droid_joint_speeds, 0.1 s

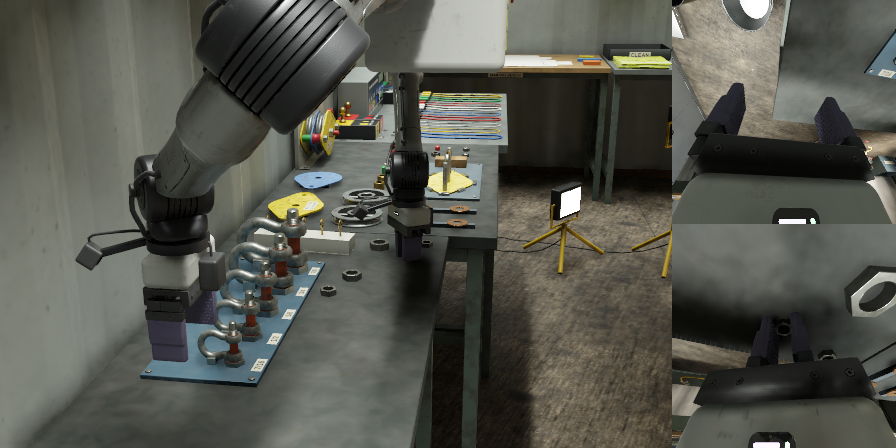R joints 32 69 -123 110 2 -38 68, 83 -400 14, 0 0 -100, 52 -85 0, 18. L joints 18 81 -64 128 51 -62 54, 260 386 189, 0 -1 -100, 0 -100 1, 87. Torso joints 760. Base. Camera -77 1221 597, 18 -94 -31, -98 -18 -2

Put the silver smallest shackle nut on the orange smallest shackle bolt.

[0.18, 0.01, -0.01, 0.43, 0.23, -0.40, -0.25, 1.00, 0.00, 0.00, 0.00, 0.00, 0.01, 0.00, -0.01, 0.07, -0.001, 0.000, 0.000, 0.00]
